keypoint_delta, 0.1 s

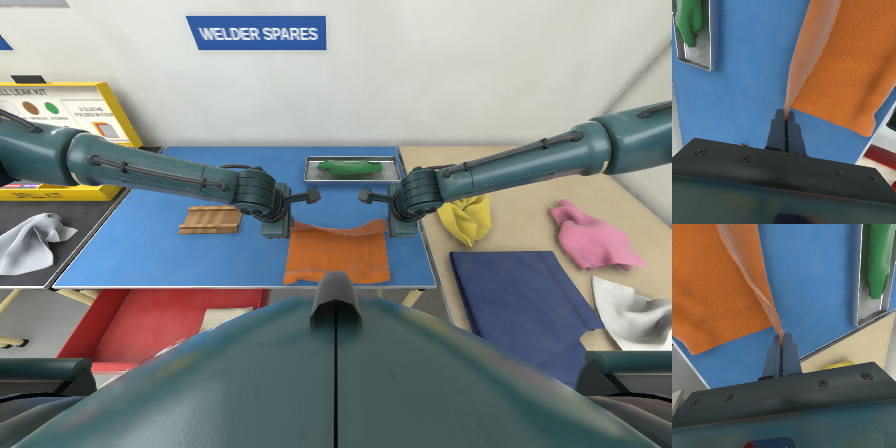R 139 445 362, -1 90 44, 1 -44 90, 2. L -118 439 356, 7 90 44, 0 44 -90, 2. Base. Head 0 52. Camera 1336, 0 78 62, 100 0 0

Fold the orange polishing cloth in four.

R499512466499490524499491514 L499512466501490521501492512 B500500500
